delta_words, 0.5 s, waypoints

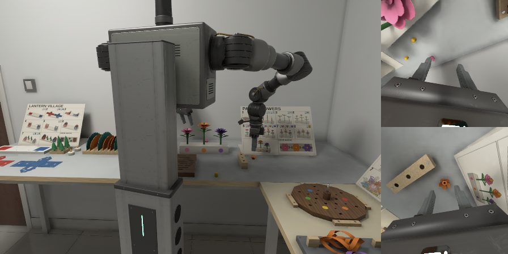R 348 404 1158, 0 100 0, 37 0 93, 47. L -20 321 1416, 25 94 22, -66 0 75, 62. Base. Camera 474, 0 24 97, 100 1 0

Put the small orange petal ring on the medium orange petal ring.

R left 1 down 43 tipaway 0 close 6 L right 1 B500500500
